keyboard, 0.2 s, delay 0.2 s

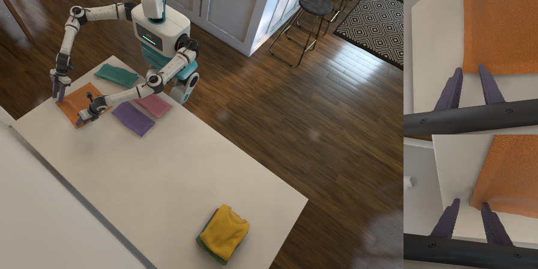R -783 1301 912, -33 82 -47, 79 -4 -62, 45. L -599 1290 740, -63 77 -3, 54 47 70, 34. Base. Camera 2128, 8 88 47, 100 -9 0

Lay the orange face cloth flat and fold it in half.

R> a6 r7 w4 L> d2 r8 s7 k1 j1 z3
